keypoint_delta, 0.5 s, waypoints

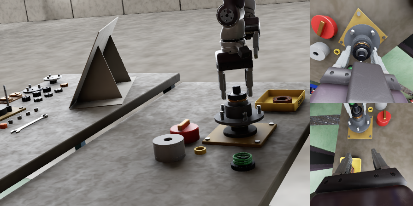R 248 330 1631, -17 77 -62, -96 0 26, 60. L 183 392 1406, -1 100 0, 100 1 1, 63. Base. Camera 520, -3 27 96, 99 12 0

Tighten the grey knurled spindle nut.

R500500500 L499500500478499497524500503 B500500500
